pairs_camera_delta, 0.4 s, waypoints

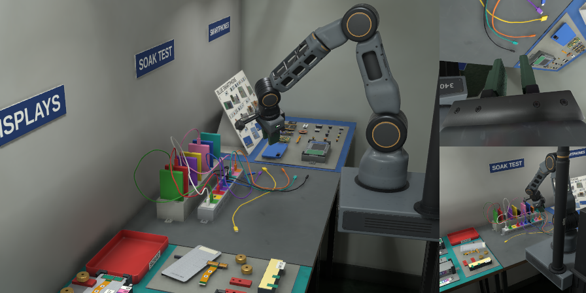R 167 -31 1866, 12 70 70, -47 -58 66, 24. Base. Camera 802, 0 -94 -34

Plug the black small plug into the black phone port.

position x=+74 y=+33 z=+75 rotation rx=+9.5 ry=-6.9 rz=-22.3 | base forward=+0 left=+0 turn_left=+0.0
